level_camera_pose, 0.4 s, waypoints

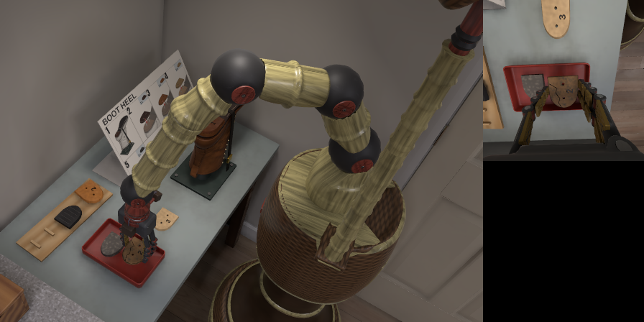R -91 1302 720, 0 100 -1, 88 0 -48, 64. Camera 1372, 12 76 63, 99 -16 0
R477825430500600499588500452064

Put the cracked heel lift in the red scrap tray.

R477834430500600500588500452055
